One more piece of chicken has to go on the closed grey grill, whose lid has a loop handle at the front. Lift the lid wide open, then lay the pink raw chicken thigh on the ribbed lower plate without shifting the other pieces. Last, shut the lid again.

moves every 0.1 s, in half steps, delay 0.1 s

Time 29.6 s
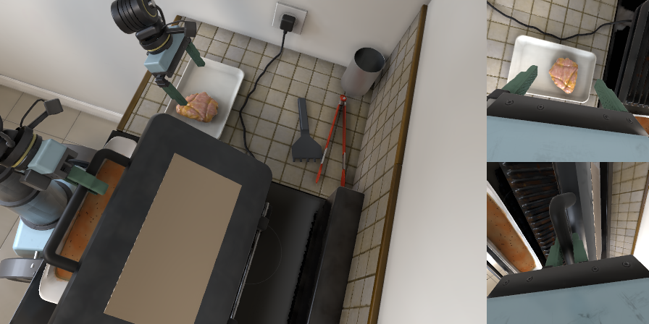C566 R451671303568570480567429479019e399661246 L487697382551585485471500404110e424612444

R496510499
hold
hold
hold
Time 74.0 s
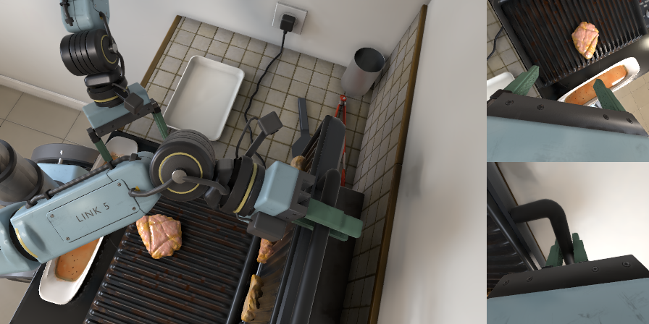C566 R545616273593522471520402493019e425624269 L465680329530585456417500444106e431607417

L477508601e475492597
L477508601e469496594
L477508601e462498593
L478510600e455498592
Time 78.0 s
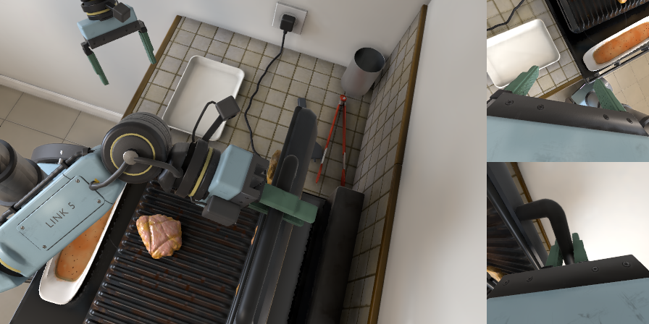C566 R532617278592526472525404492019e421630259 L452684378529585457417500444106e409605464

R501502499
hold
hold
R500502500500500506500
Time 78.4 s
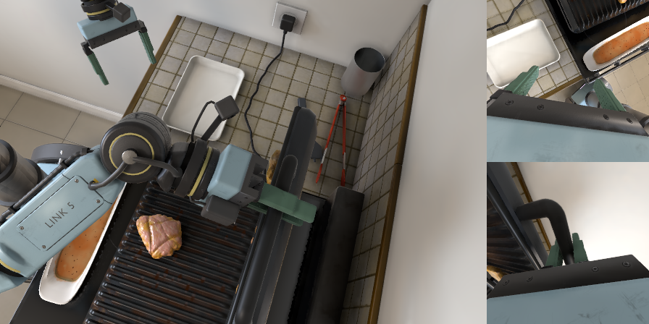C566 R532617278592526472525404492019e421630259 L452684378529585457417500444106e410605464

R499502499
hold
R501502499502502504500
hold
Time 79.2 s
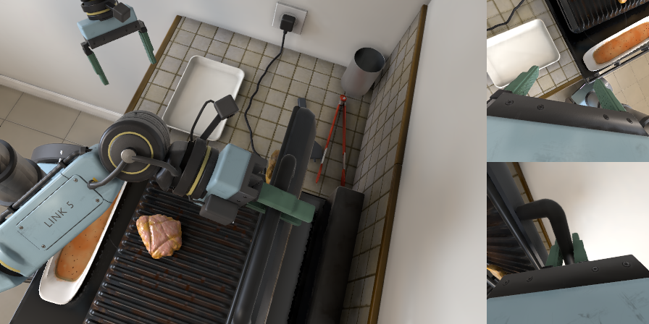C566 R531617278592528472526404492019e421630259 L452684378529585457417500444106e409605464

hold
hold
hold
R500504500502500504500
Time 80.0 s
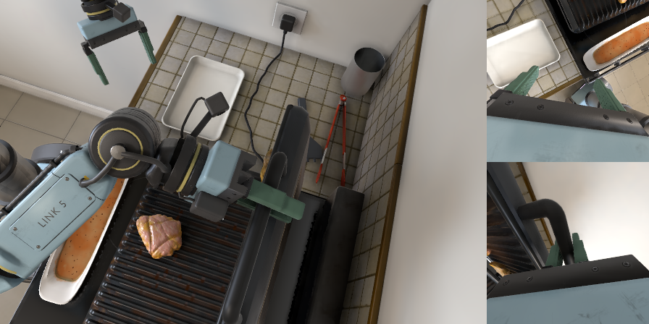C566 R527617279592529472527404491019e420631257 L452684378529585457417500444106e409605464

R487504502502500507500
R494502500
hold
hold
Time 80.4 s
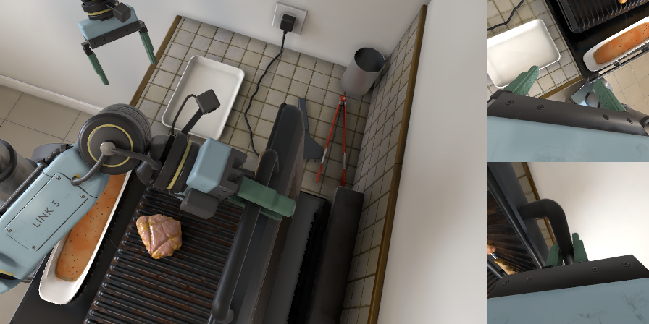C566 R525618280591530472529405491019e419632256 L453684378529585457417500444106e409605464

R497502500
R494502500
hold
hold
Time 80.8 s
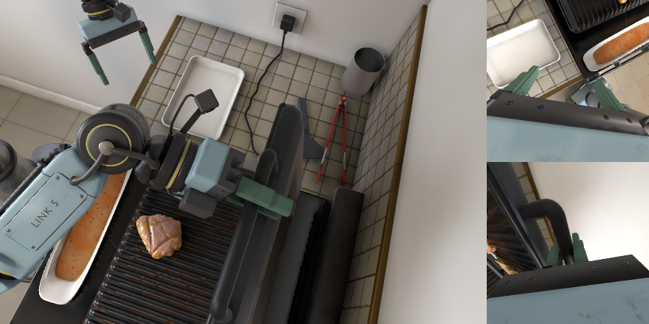C566 R525618280591530472529405491019e419632256 L452684378529585457417500444106e410605464

hold
hold
R497502500
hold
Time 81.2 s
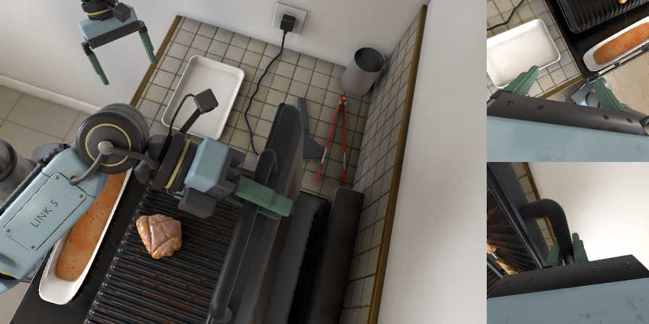C566 R525618280591530472529405491019e419632256 L452684378529585457417500444106e410605464

R497502500
hold
hold
R497502500502500504500
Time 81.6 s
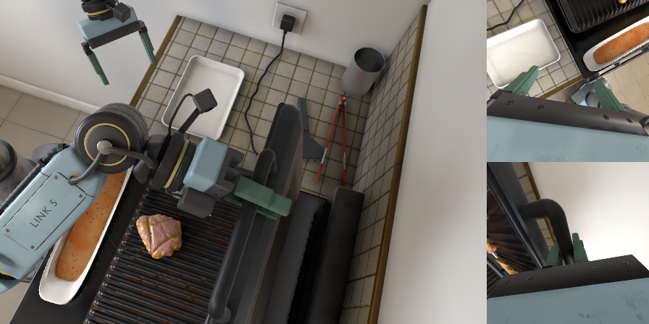C566 R524618280591530472529405491019e419632256 L452684378529585457417500444106e410605464

hold
R497502500
hold
hold
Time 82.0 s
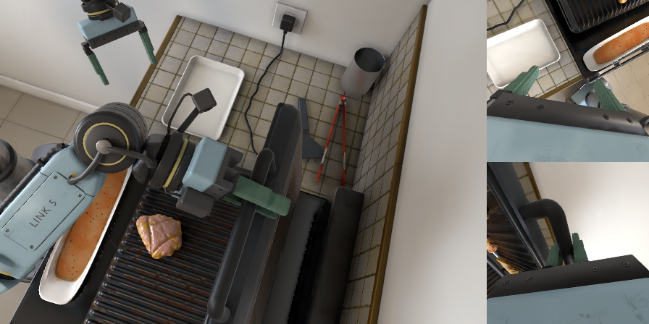C566 R524618280591531472529405491019e419632256 L452684378529585457417500444106e410605464

hold
R497502500
hold
hold
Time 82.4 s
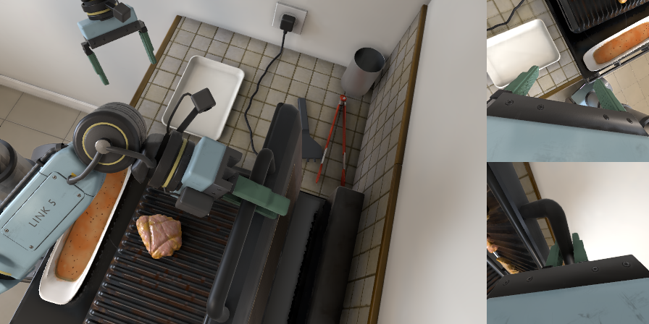C566 R524618280591531472529405491019e419632256 L452684378529585457417500444106e410605464

hold
R497502500502500504500
R496502502
hold
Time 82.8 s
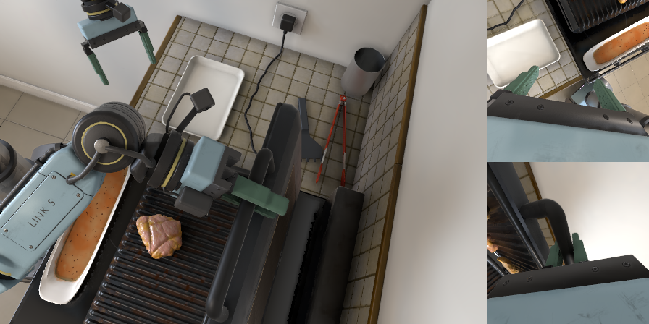C566 R523618280591531472530405490019e419633255 L452684378529585457417500444106e410605464

hold
hold
hold
hold
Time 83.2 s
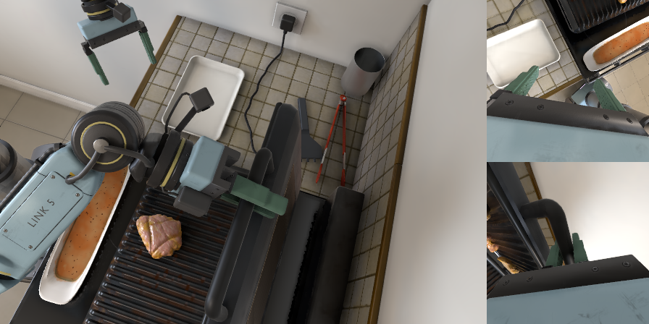C566 R523618280591531472530405490019e419633255 L452684378529585457417500444106e410605464

R500502500
hold
hold
R497502500
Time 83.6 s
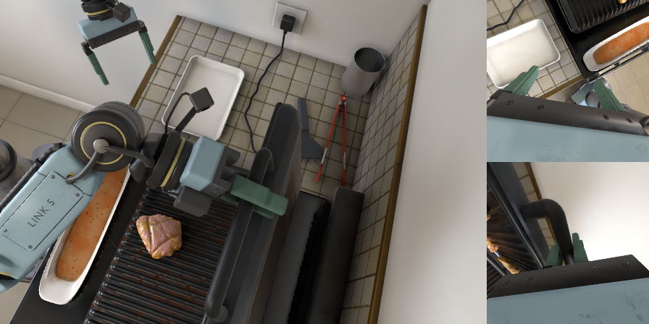C566 R523618280591531472530405490019e419633255 L452684378529585457417500444106e409605464

hold
hold
hold
hold
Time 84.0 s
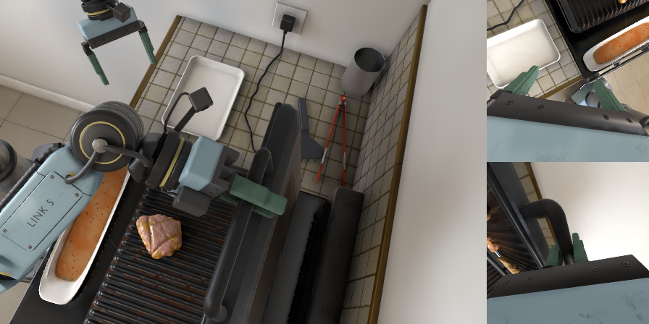C566 R523618280591531472530405490019e419633255 L452684378529585457417500444106e410605464

R497502500
R489504503500500506500
R479508505502500507500
R475508507502500507500
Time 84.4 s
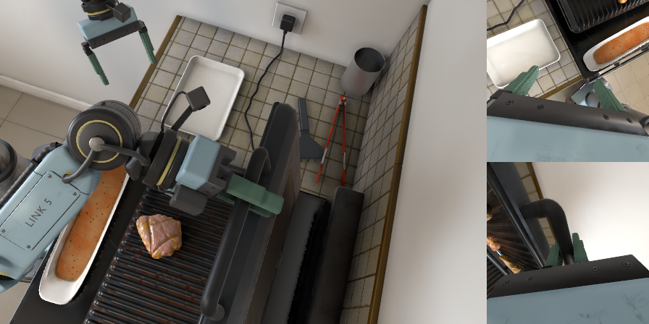C566 R521619281591532472531405490019e418633255 L452684378529585457417500444106e410605464

R478508506
R486504503
R494502500500500506500
hold
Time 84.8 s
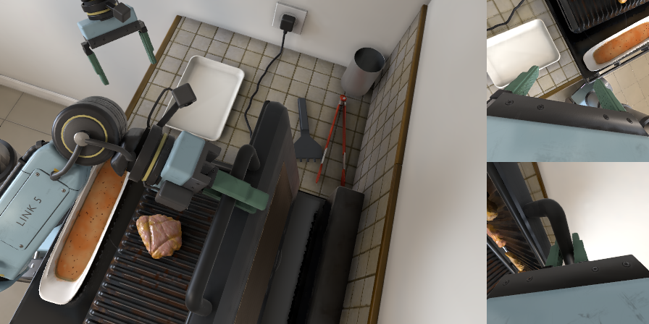C566 R517620282590534472532406490019e417634253 L452684378529585457417500444106e410605464

hold
R497502500
R496502502
hold
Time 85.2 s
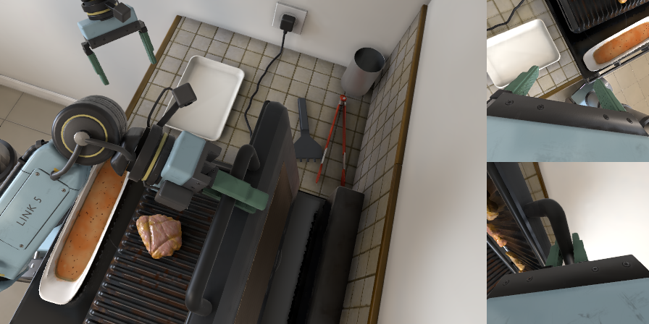C566 R517620282590534472533406490019e417634253 L452684378529585457417500444106e410605464

R497502500502500504500
hold
hold
hold
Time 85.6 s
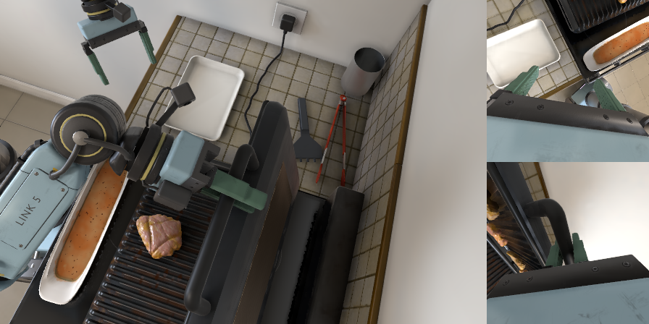C566 R517620282590535473533406489019e417634253 L452684378529585457417500444106e409605464

R497502500
R485506505502500504500
R471510508502500507500
R466512510502500507500
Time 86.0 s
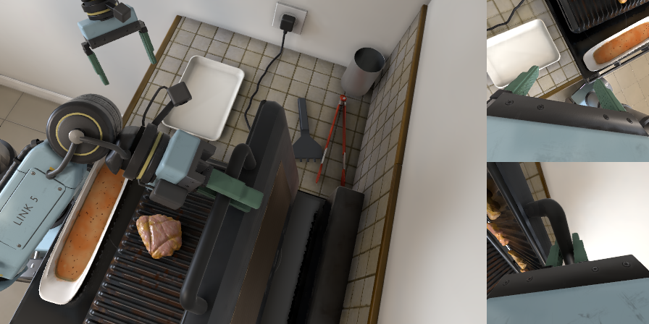C566 R515620283589535473534406489019e417635253 L453684378529585457417500444106e409605464

R471510508502500507500
R482508505502500507500
R492504503
R496502502
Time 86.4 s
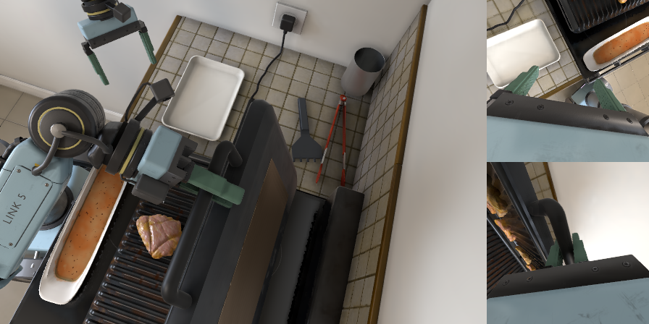C566 R510622285589538473536407489019e416636251 L452684378529585457417500444106e409605464

hold
hold
hold
R496502502
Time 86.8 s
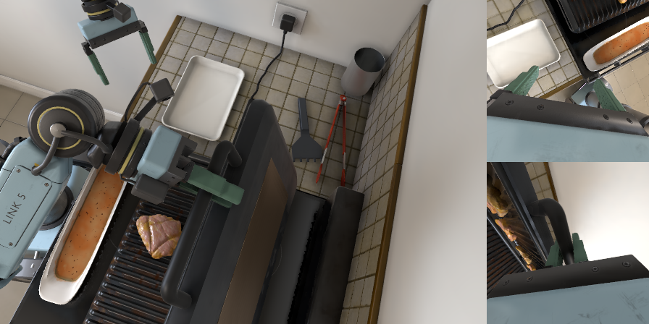C566 R510622285588538473536407488019e416636251 L453684378529585457417500444106e410605464

R482508505502500504500
R469514510502500507500
R465516511503500508500
R469514510503500508500
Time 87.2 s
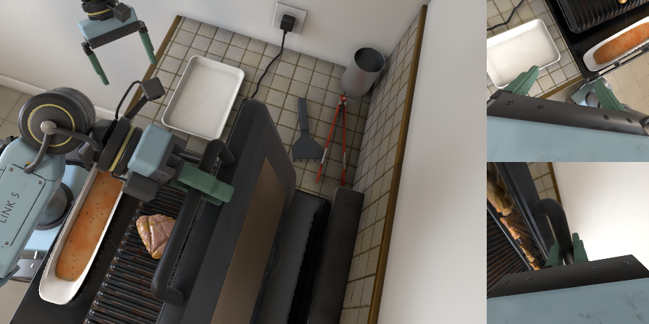C566 R506624286588540473538408488019e415637251 L452684378529585457417500444106e409605464

R480510506
R489506503
hold
hold
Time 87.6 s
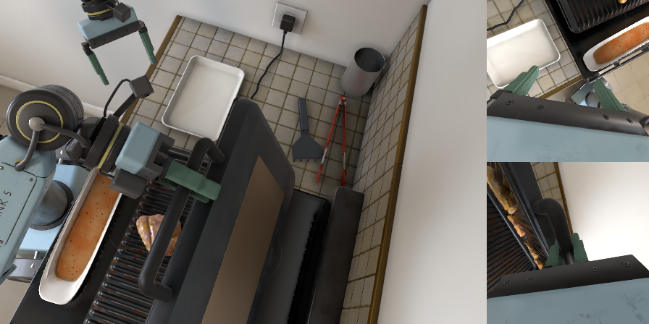C566 R502625287587541473539409487019e414639250 L453684378529585457417500444106e410605464

R496502502
hold
R494502500
hold
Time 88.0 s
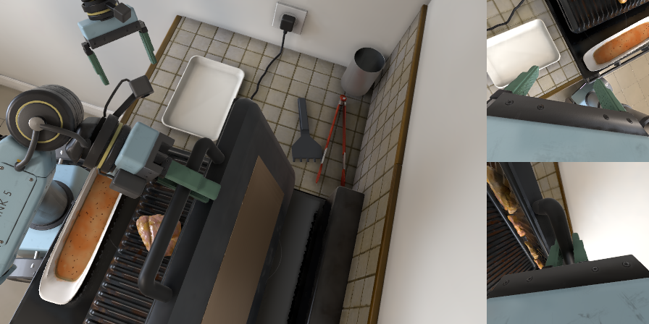C566 R502625287587541473539409487019e414639250 L453684378529585457417500444106e410605464

R496502502
hold
hold
hold
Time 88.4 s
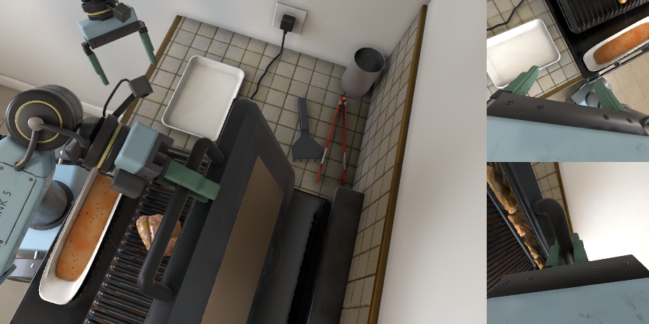C566 R502626287587541473539409487019e414639250 L453684378529585457417500444106e410605464

R493502502502500504500
R485508505500500506500
R473512508502500507500e497498494
R469516510502500507500
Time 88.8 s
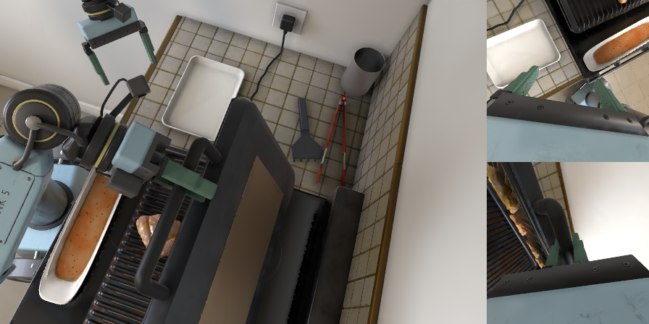C566 R500626288586543473541410487019e414639250 L453684378529585457417500444106e409605464

R473514508
R482510505500500506500
R489506503
R493504502502500504500
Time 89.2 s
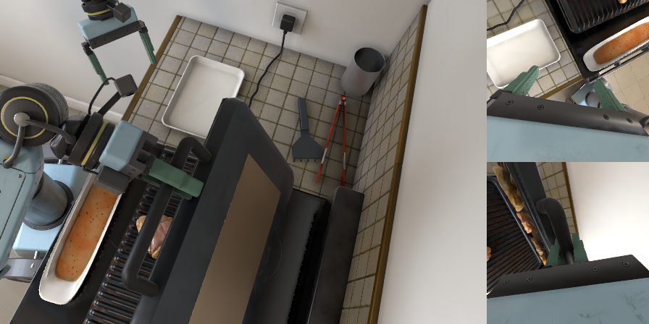C566 R496629289586545474542410487019e413640248 L453684378529585457417500444106e410605464

hold
hold
R496502502
hold
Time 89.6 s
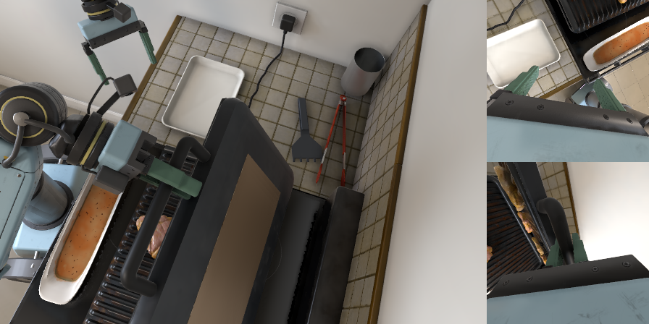C566 R496629289585545474543411486019e413640248 L453684378529585457417500444106e410605464

R496504502
hold
R496502502
hold
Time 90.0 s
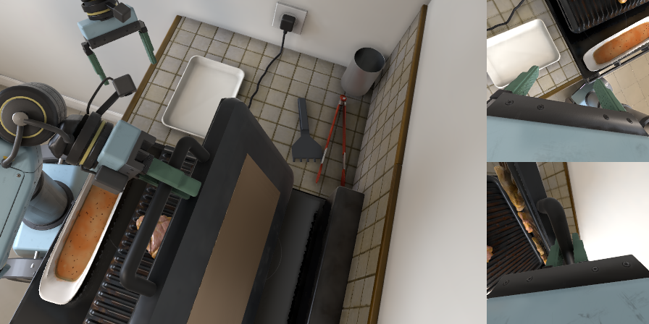C566 R496629289585545474543411486019e413640248 L452684378529585457417500444106e410605464

hold
R496502502
R493504502
hold
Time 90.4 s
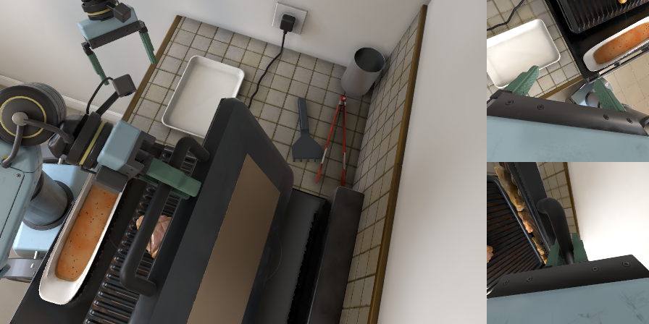C566 R495629289585545474543411486019e413640248 L453684378529585457417500444106e410605464

hold
hold
hold
R496502502
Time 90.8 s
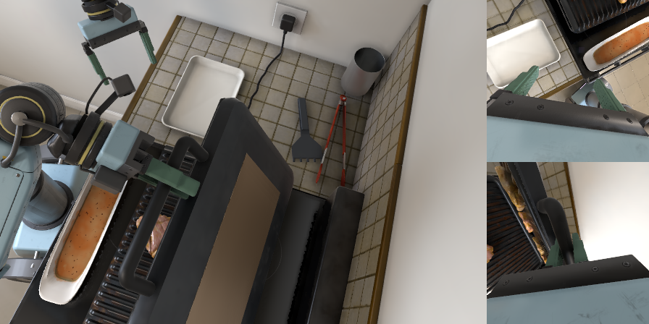C566 R495629289585545474543411486019e413640248 L453684378529585457417500444106e410605464

R485510505500500506500
R472518509502500507500
R465522511503500508500
R469522510
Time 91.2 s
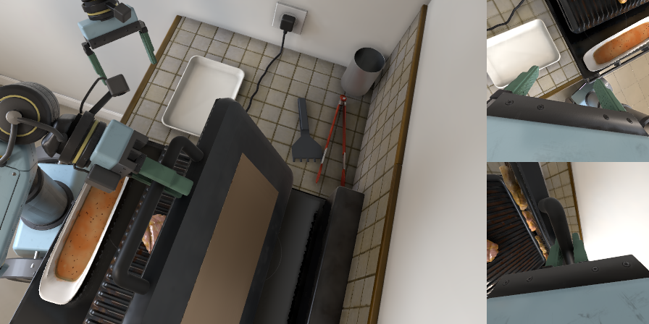C566 R492631290585547474544411486019e412641248 L453684378529585457417500444106e410605464

R478516506502500507500
hold
hold
R496504502
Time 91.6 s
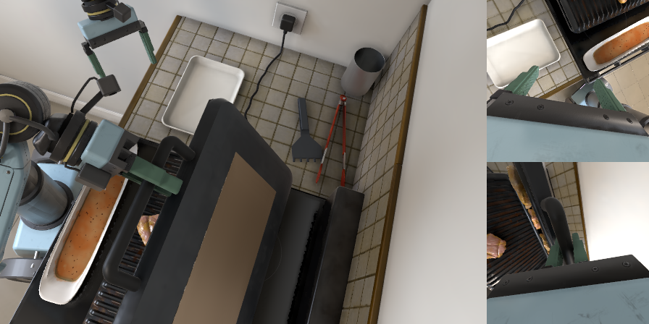C566 R489633291584548474546413485019e411642248 L453684378529585457417500444106e410605464

hold
hold
R493506502
hold
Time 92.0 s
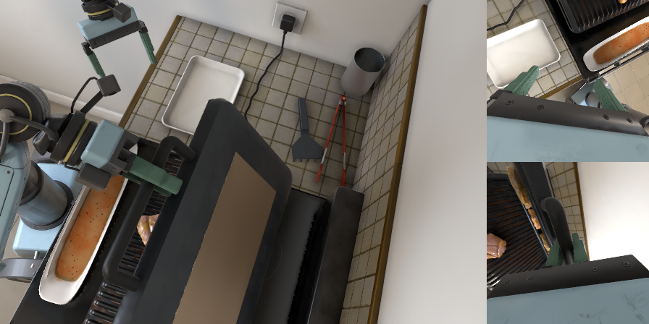C566 R489633291584548474546413485019e411642248 L453684378529585457417500444106e410605464

hold
R496504502
hold
hold
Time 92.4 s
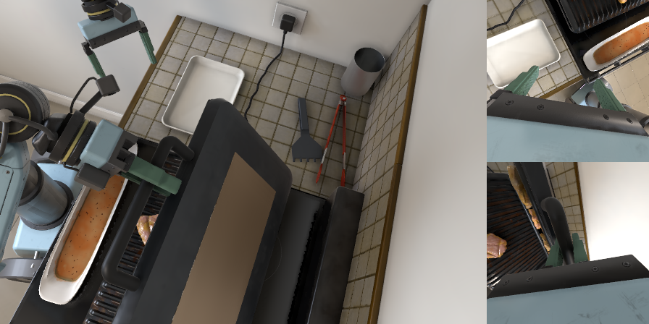C566 R488634291584548474546413485019e411643248 L453684378529585457417500444106e410605464

R494504503
R493506502
hold
hold
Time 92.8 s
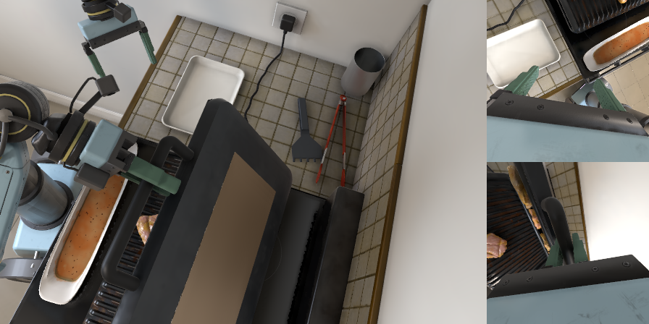C566 R488634292584548474546413485019e411643248 L453684378529585457417500444106e410605464

hold
R494504503
R493506502
hold
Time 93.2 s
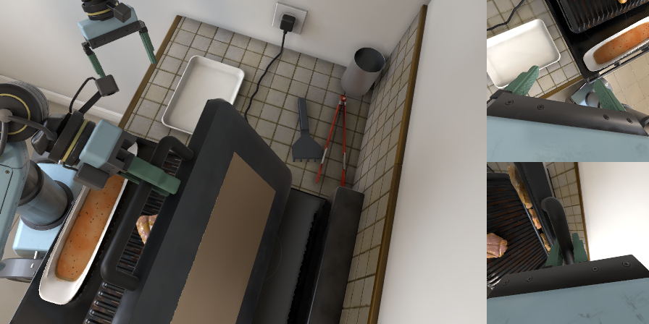C566 R488634292584549474546413485019e411643248 L453684378529585457417500444106e410605464

hold
R496504502
hold
hold
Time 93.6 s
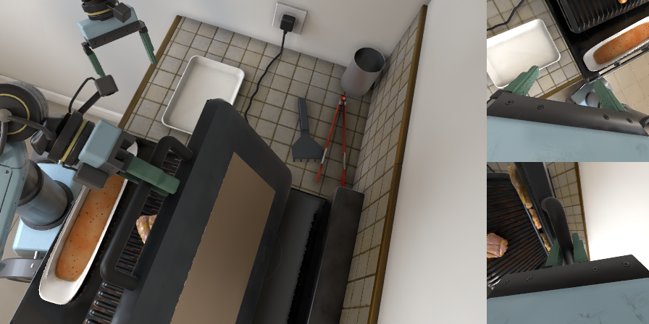C566 R488634292584549474546413485019e411643248 L453684378529585457417500444106e410605464

hold
R494504503
R486512506502500504500
R476518508502500507500
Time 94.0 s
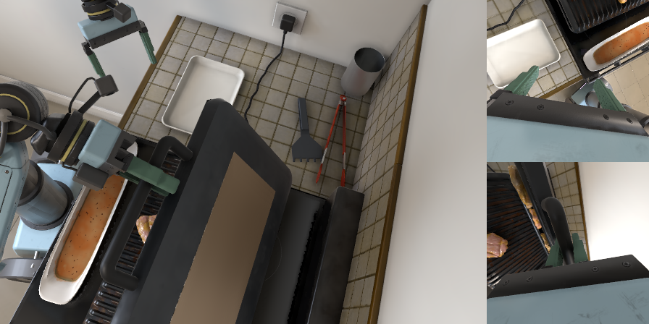C566 R487634292583549474546413485019e411643248 L453684378529585457417500444106e410605464

R473522508502500507500
R476520508502500507500
R483516506
R489510503
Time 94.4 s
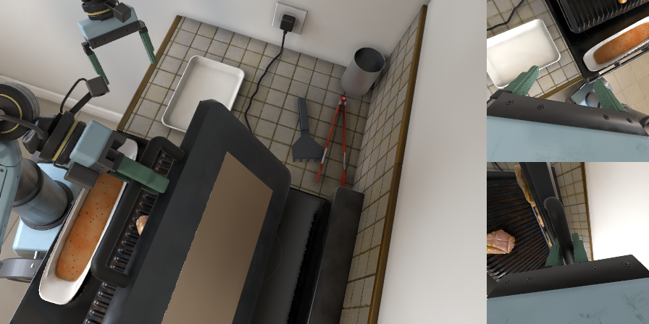C566 R483638293582551474548414485019e410645247 L453684378529585457417500444106e410605464

hold
R494506503502500504500
hold
hold
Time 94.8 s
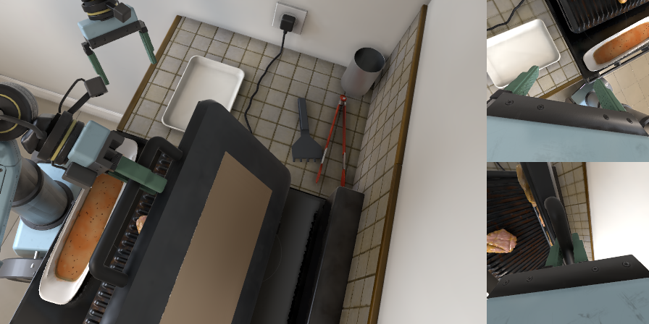C566 R482638293582551474549414484019e410645247 L453684378529585457417500444106e410605464

hold
R494506503
hold
hold
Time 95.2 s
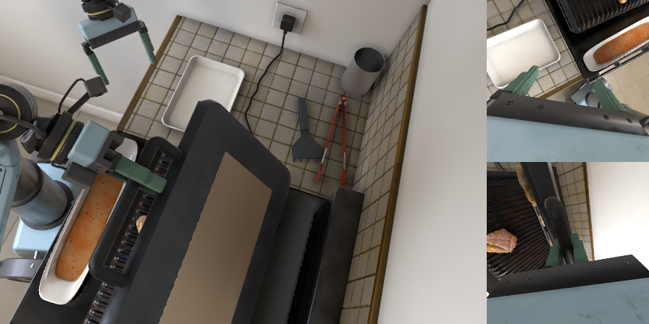C566 R482638293582551474549414484019e410645247 L453684378529585457417500444106e410605464

hold
R494506503
hold
R494506503502500504500
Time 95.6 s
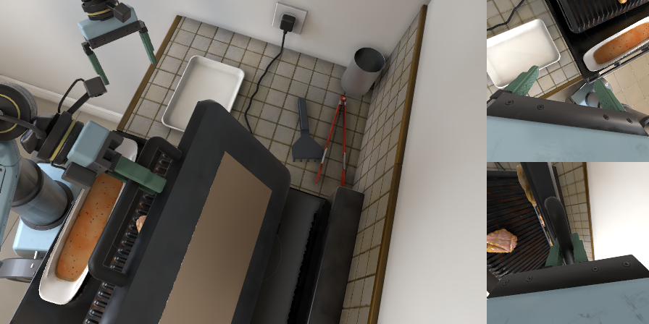C566 R482638293582551474549414484019e410645247 L453684378529585457417500444106e410605464

R494506503
hold
hold
R494506503
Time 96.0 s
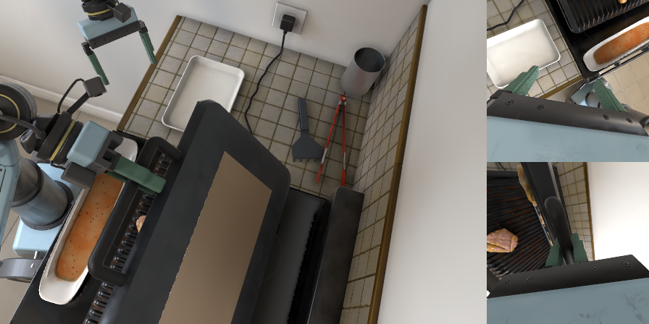C566 R482639293582551475549414484019e410645247 L453684378529585457417500444106e410605464

hold
R494506503
hold
hold
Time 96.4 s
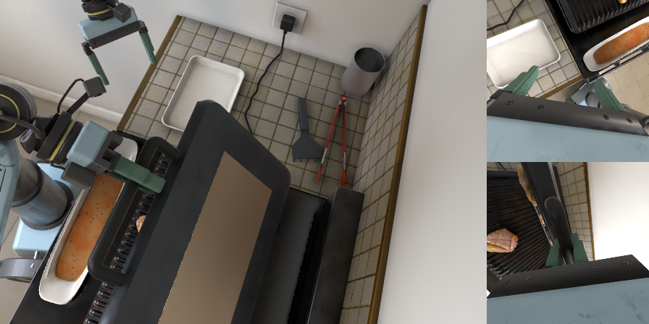C566 R482639293582551475549414484019e410645247 L453684378529585457417500444106e410605464

R494506503
R492508503
R483518506502500507500
R472526509503500508500
